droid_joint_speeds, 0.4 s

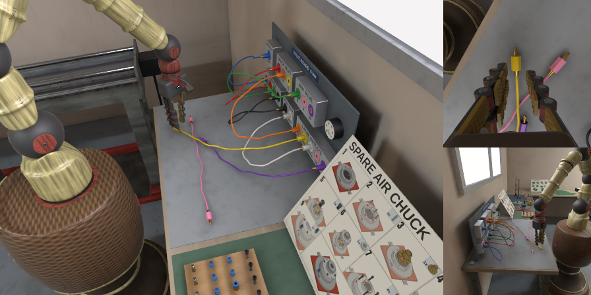R joints -18 -5 41 106 5 39 -102, 428 150 817, -5 5 -100, 90 44 -3, 27. Torso joints 89. Base. Camera 256 -801 1506, 24 71 -66, 91 -40 -9

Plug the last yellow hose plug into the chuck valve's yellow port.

[0.01, 0.00, 0.00, 0.00, 0.00, 0.00, -0.01, 0.80, 0.000, 0.000, 0.000, 0.000]
